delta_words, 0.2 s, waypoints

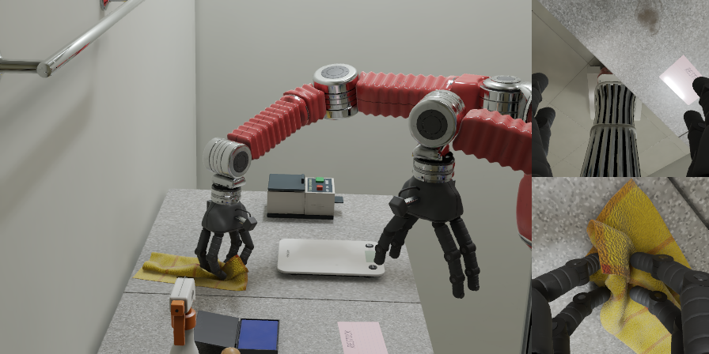R -73 771 1644, -3 100 -4, -75 -4 -66, 23, tips 18 -22 145, 18 17 145, -18 17 145, -18 -18 145. L 250 567 1220, 0 100 0, -68 0 74, 126, tips 18 74 147, 18 -74 147, -18 -74 147, -18 74 147. Camera 1656, 1 33 94, 100 -2 0

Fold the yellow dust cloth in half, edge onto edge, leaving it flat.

R left 2 down 1 near 1 tipaway 0 open 3t500499501i500502501m500501501r500499501 L right 0
